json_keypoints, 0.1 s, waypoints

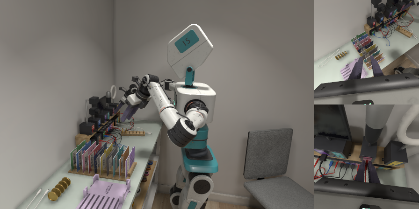R 598 -480 160, 58 -8 -81, -14 -99 0, 12. L 409 212 369, 47 -33 -82, -57 -82 0, 30. Base. Camera 255 1263 767, 0 -96 -29, -100 -1 5
{"right": {"points": [528.9, -469.7, 257.4, 600.4, -463.7, 159.8, 595.7, -495.7, 159.8]}, "left": {"points": [352.9, 251.2, 467.4, 395.0, 191.5, 369.0, 423.7, 232.5, 369.1]}, "base": [0.0, 0.0, 0.000]}

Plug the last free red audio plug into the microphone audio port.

{"right": {"points": [508.8, -464.3, 278.9, 581.0, -457.4, 181.7, 575.7, -492.4, 181.8]}, "left": {"points": [351.3, 251.9, 467.9, 393.6, 192.1, 369.6, 422.2, 233.2, 369.7]}, "base": [0.1, 0.0, 0.000]}
